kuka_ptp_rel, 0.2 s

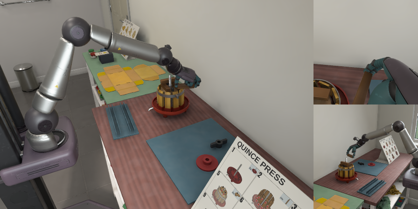R joints -12 35 -14 80 25 25 12, 715 68 205, 12 35 -93, 94 -34 0, 79, tips 16 -1 124, 23 93 126, 6 93 125, -10 42 56, -22 41 51. Torso joints 656. Base. Camera 210 -824 736, 30 79 -53, 92 -39 -5

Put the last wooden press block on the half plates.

PTP_REL {A1 1.23, A2 -1.04, A3 5.07, A4 0.32, A5 0.84, A6 1.02, A7 -5.49}
GRIP(64.4)
